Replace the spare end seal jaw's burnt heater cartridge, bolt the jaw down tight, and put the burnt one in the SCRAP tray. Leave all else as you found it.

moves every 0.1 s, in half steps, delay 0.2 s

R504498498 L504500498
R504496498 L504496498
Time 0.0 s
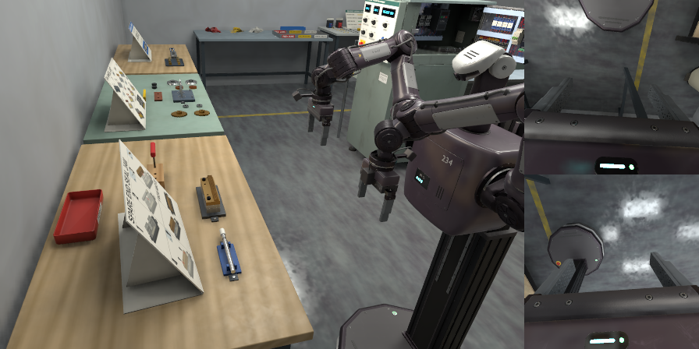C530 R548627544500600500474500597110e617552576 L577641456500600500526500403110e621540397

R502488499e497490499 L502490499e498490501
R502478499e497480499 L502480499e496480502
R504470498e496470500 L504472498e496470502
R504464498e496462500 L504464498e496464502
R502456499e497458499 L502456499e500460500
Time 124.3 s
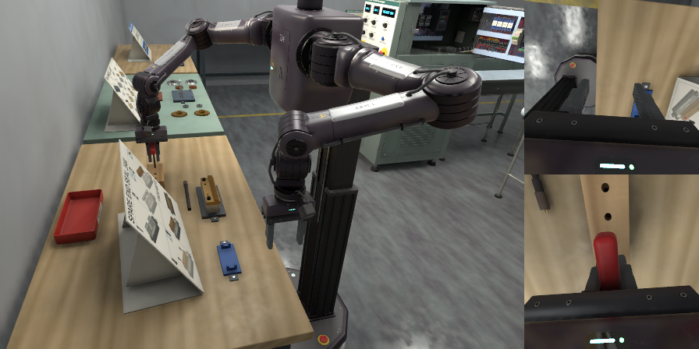C530 R399663555500600497403499474017e440554604 L514641415500600500403500474064e583545408

hold
hold
hold
hold
hold
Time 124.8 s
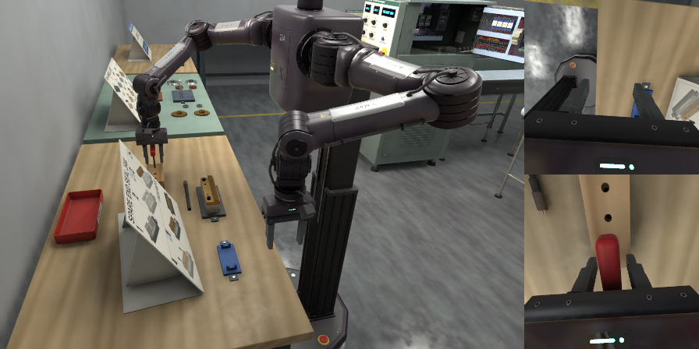C530 R399664554500600497403499474042e440554604 L514641415500600500404500474064e583545408

hold
R501474502
R501444502503500501500
R501416502e498456510
R508404498504500500500
R532422475
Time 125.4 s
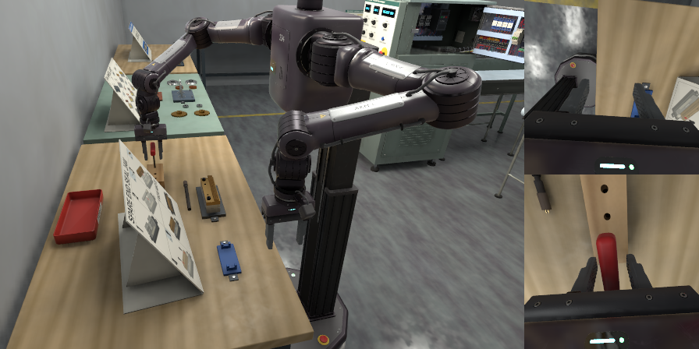C530 R399656554500600498403499474042e441549607 L514641415500600500403500474064e583545408

R558454446
R576488424
R585514415500498500492e484510454
R584538418
R580556422
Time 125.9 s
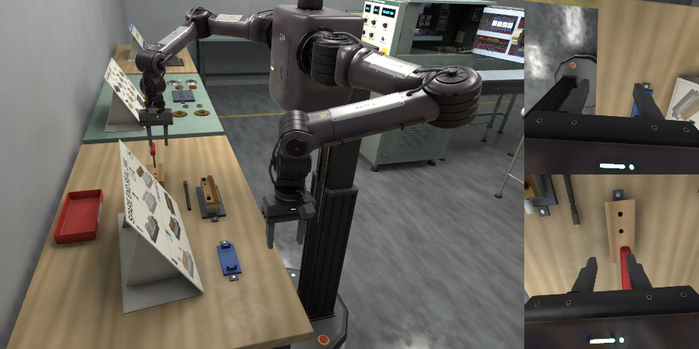C530 R412643541500600500403500474042e439545602 L514641415500600500404500474064e583545408

R578566428
R570566434
R554552451
R538534468
R519516484
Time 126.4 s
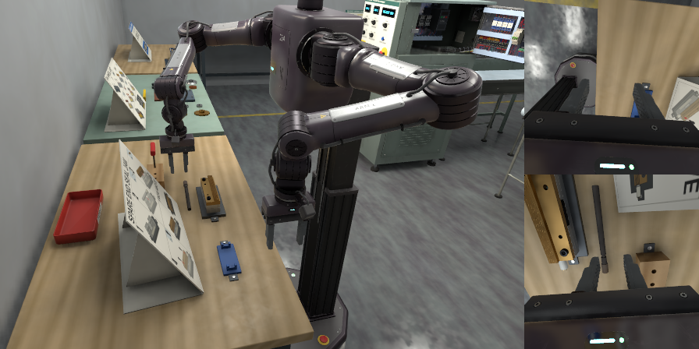C530 R432659520500600500404500473034e436557585 L514641415500600500403500474064e583545408

hold
hold
hold
hold
hold
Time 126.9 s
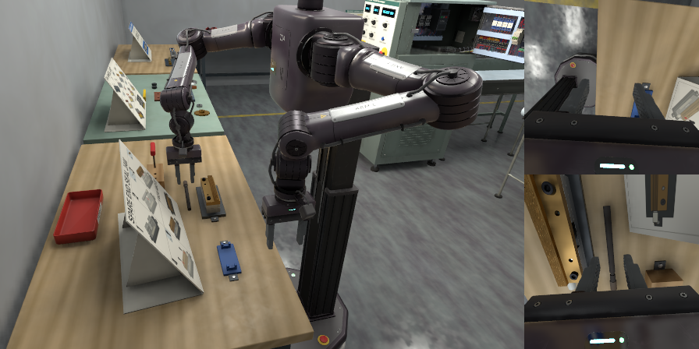C530 R435662517500600500404500473034e436559583 L514641415500600500403500474064e583545408

R504520503500502500500
R504540504e504520485
R504554503e504524482
R504558503e506528481
R504552503
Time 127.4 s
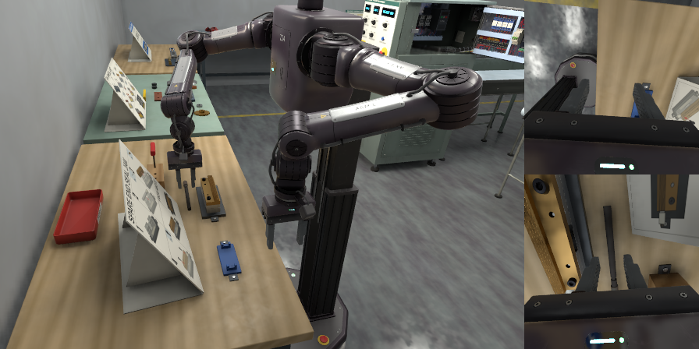C530 R436670517500600500403500474034e437562581 L514641415500600500403500474064e583545408

R503538501
R501520502
R502504504
hold
R501498502500500500466
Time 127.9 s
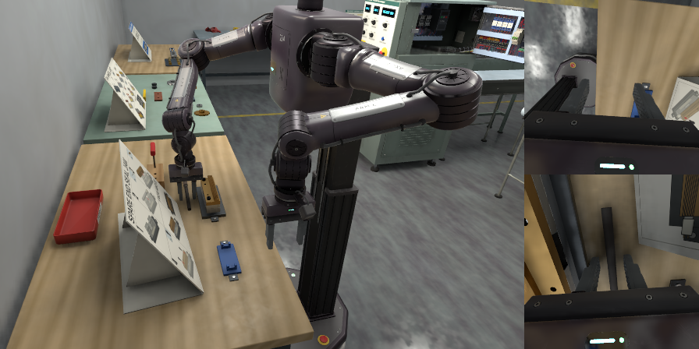C530 R436679517500600500403500474034e438567578 L514641415500600500403500474064e583545408

hold
hold
hold
R502498504
hold
hold
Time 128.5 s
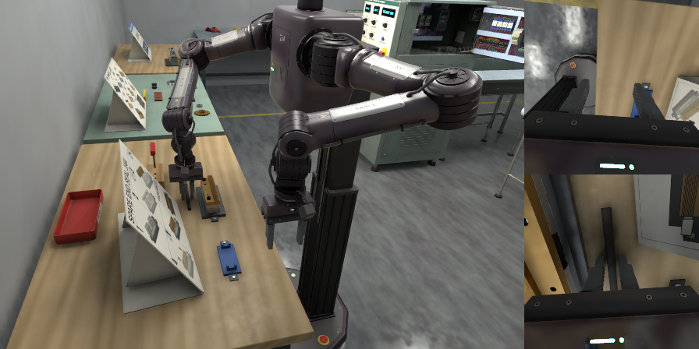C530 R436679517500600500403500474012e438567578 L514641415500600500403500474064e583545408

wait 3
R501474502
R501444502
R502412504
R502386504e487440520
R499374503e489432519
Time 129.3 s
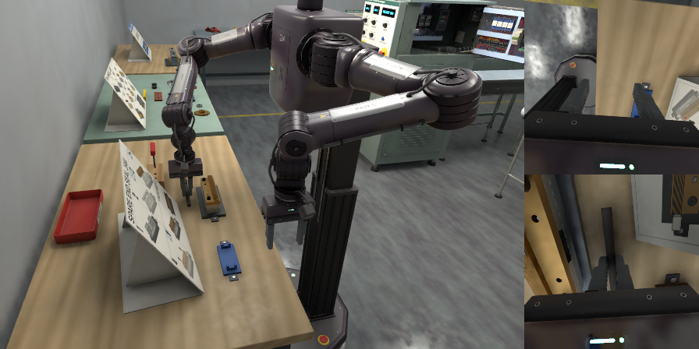C530 R436670517500600500403500474012e437562582 L514641415500600500403500474064e583545408

R491378504e494438519
R456408515e496442515
R417442526e500440513
R391472532e500460509
R381490535e500484500 Le496500497
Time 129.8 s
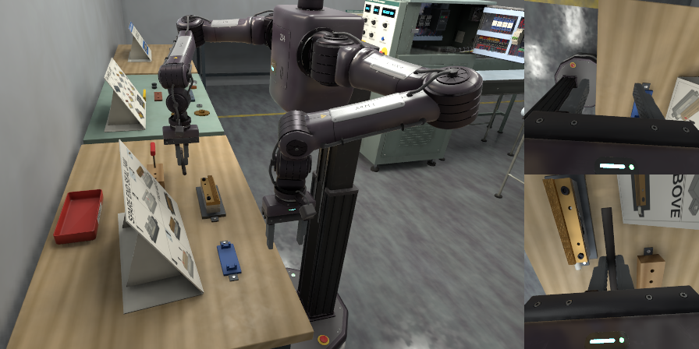C530 R429641519500600500403500474012e435544588 L514641415500600500404500474064e583545408

R382498537e498492487
R389498533 Le498498496
R417498526
R446498518501498502500
R474496511
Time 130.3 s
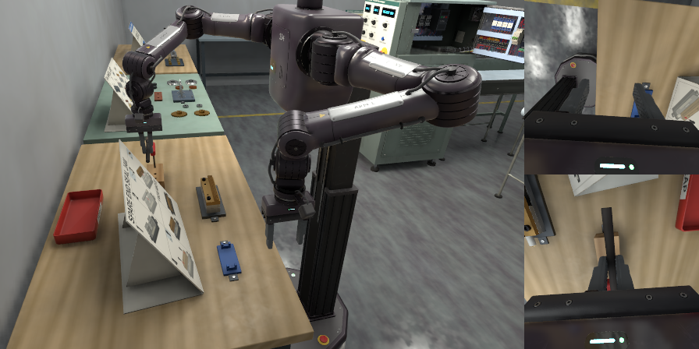C530 R398639528501600500403501474012e435542585 L514641415500600500404500474064e583545408

hold
hold
R502498504
hold
hold
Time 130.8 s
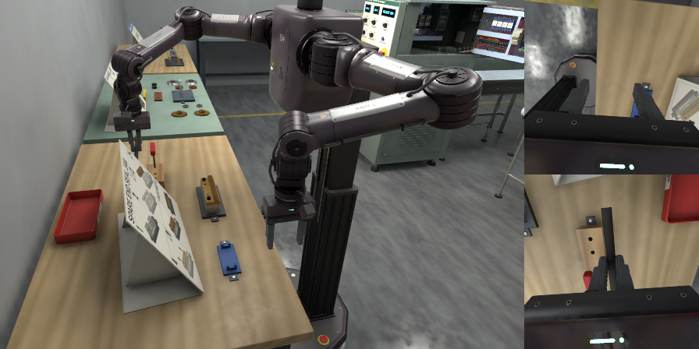C530 R392639529500600500404500473012e435542584 L514641415500600500403500474064e583545408

hold
hold
hold
R503498505
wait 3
B502501500
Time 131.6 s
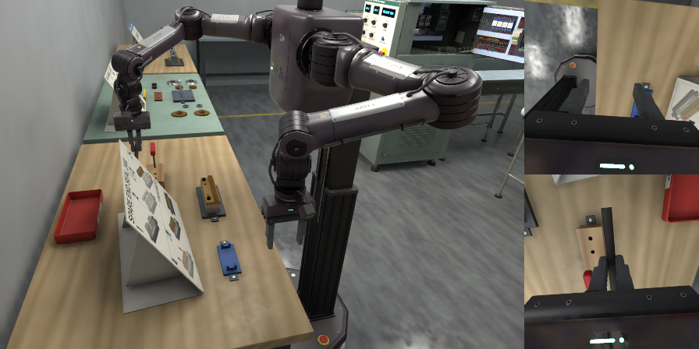C530 R393639530500600500404500473012e435542584 L514641415500600500403500474064e583545408

B509504500
B519509500
B529513500
B536517501
B541519501
B544520501
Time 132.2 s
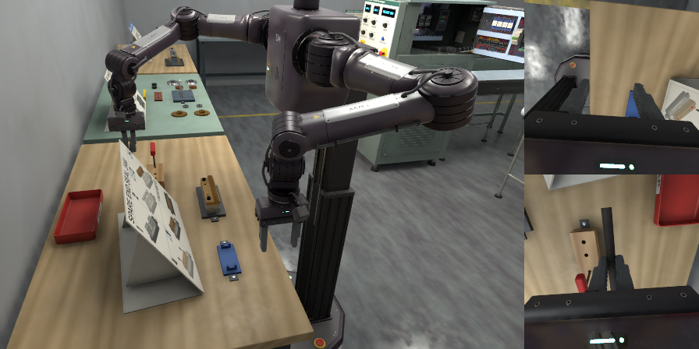C530 R385639523500600500404500473012e425542575 L507640409500600500403500474064e572545399

B544520500
B542520500
B538518501
B532515501
B525512500
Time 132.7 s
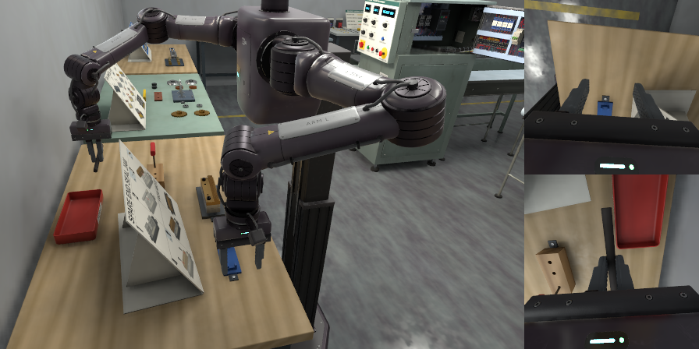C530 R364639505500600500404500473012e405542559 L486641391500600500404500474064e554545383

B516507500
hold
hold
hold
R504498503
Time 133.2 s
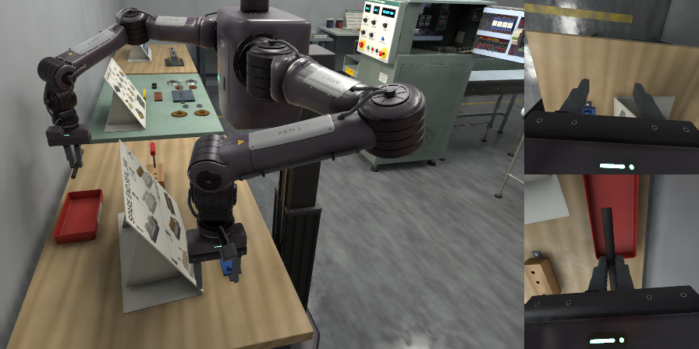C530 R356639498500600500404500473012e399542554 L478641384500600500404500473064e548545378

hold
hold
hold
hold
hold
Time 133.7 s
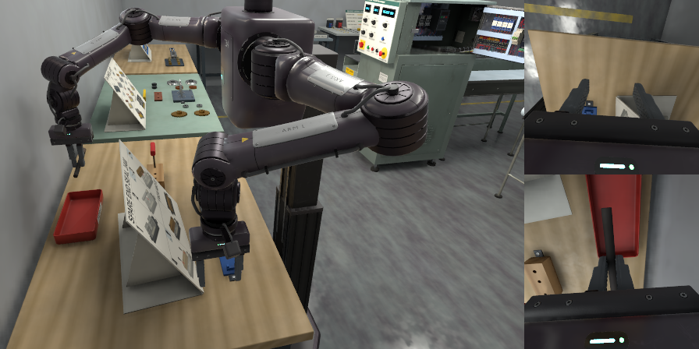C530 R356639498500600500404500473012e399542553 L478641384500600500404500473064e547545378

hold
R506514490
R509534473
R511552459
R515564450
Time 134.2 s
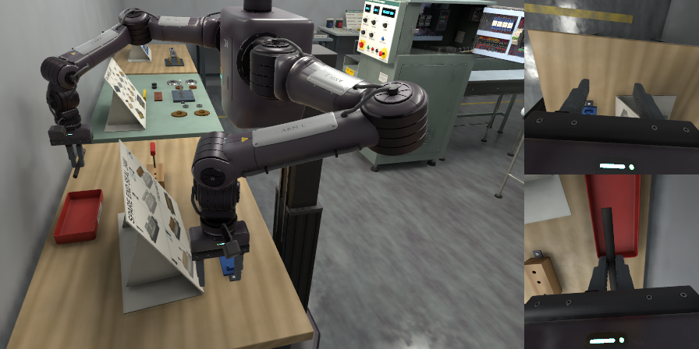C530 R357642497500600500404500473012e399544550 L479640384500600500404500473064e547545378

R517568449
R517566449499502503500
R516562456
R513560467
R506558481
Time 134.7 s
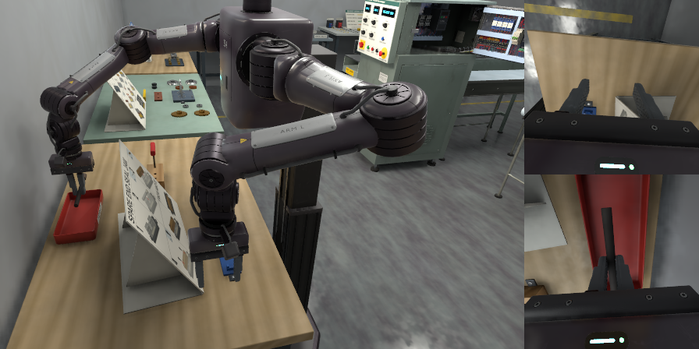C530 R361660482500600500404500474012e401557534 L479641384500600500404500473064e547545378

R504554494
R501546502
R503538505500500500512
R504520503
hold
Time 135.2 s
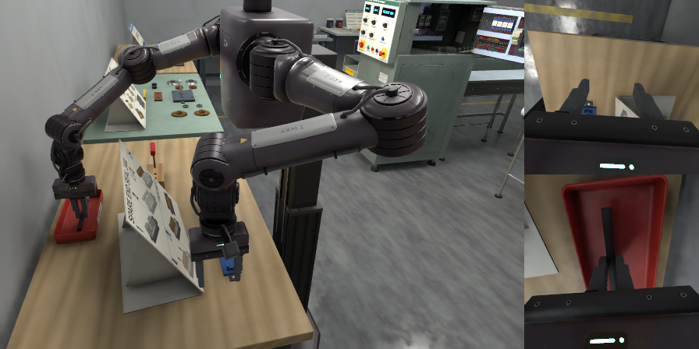C530 R361675478500600500404500474012e406568524 L478641384500600500404500473064e547545378

R502496504
hold
hold
hold
hold
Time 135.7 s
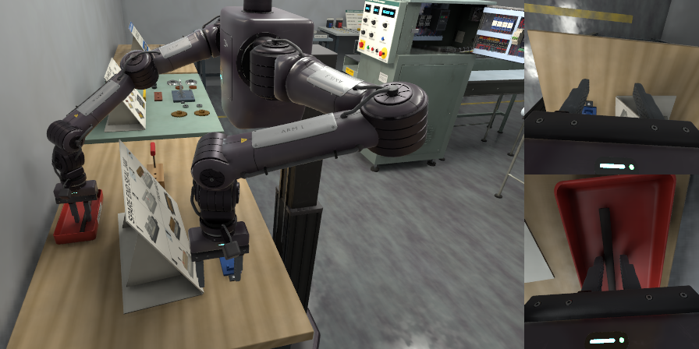C530 R362677478500600500404500474024e407568524 L479641384500600500404500473064e547545378

R502474504
R503446505
R506418513e471440546
R513402527500500500536e470426562
R524404553
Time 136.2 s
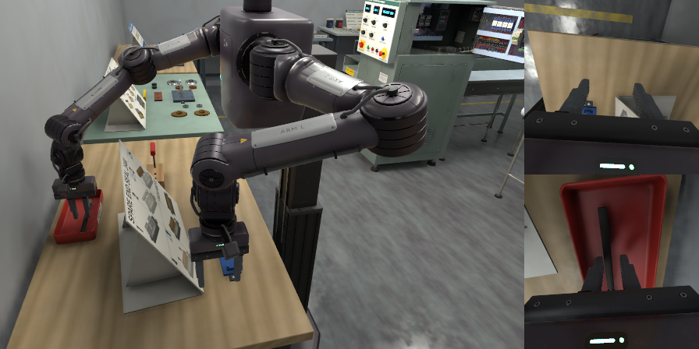C530 R362669479500600500404500474024e402560531 L479641384500600500404500473064e547545378

R534416577499500498500
R539426588
R538434586
R530450565
R521468543
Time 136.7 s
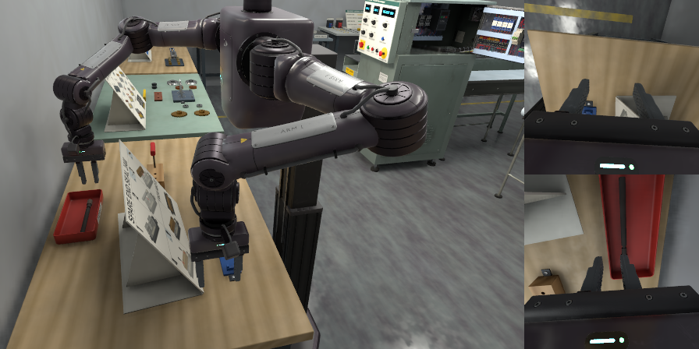C530 R369646496499600499404499474039e399544560 L479641384500600500404500473064e547545378

R511484521
hold
hold
hold
hold
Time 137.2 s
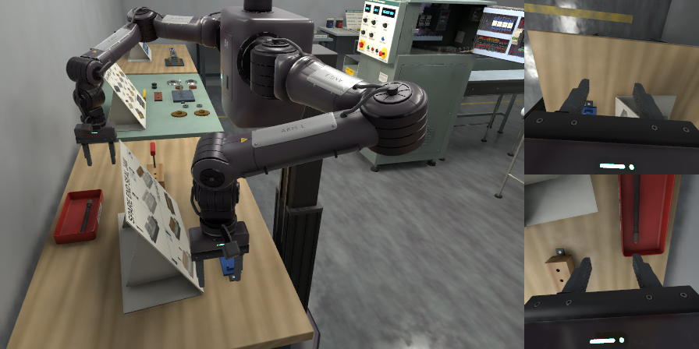C530 R373640503500600500404500474060e401542566 L479641384500600500404500473064e547545378

hold
hold
hold
hold
hold
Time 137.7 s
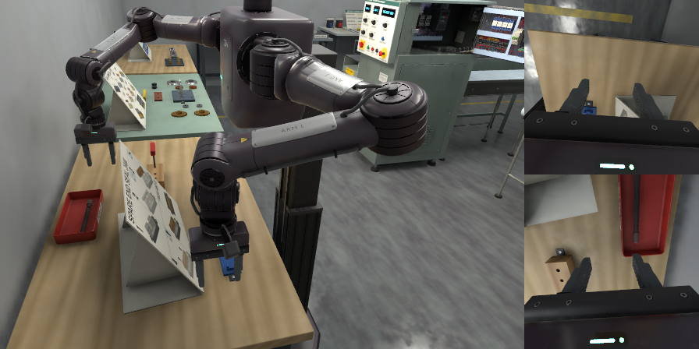C530 R373640503500600500404500474060e401542566 L479641384500600500404500473064e547545378

hold
hold
hold
hold
hold
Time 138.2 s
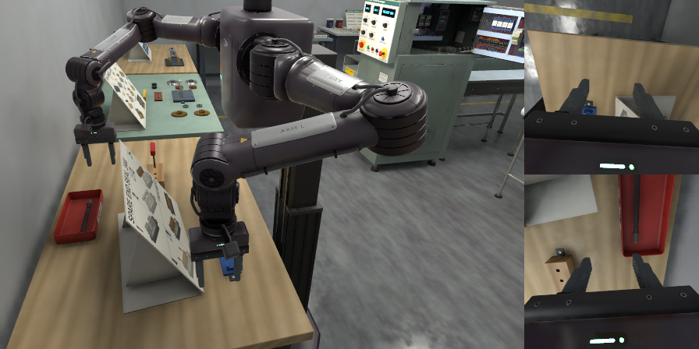C530 R373640503500600500404500474060e401542566 L479641384500600500404500473064e547545378

hold
